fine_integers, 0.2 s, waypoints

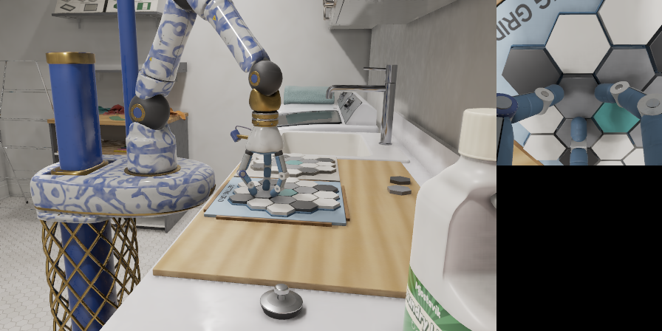R 409 -185 45, 0 0 -100, 87 49 0, 37, tips 0 -26 146, 24 13 146, -23 13 146. Base. Camera 522 -1098 328, -16 96 -24, 99 16 0
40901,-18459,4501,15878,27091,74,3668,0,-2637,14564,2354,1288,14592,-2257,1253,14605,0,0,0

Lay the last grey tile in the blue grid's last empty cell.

40907,-18467,4552,15869,27091,71,5068,0,-3262,14618,2895,1690,14684,-2953,1709,14693,-1,13,1
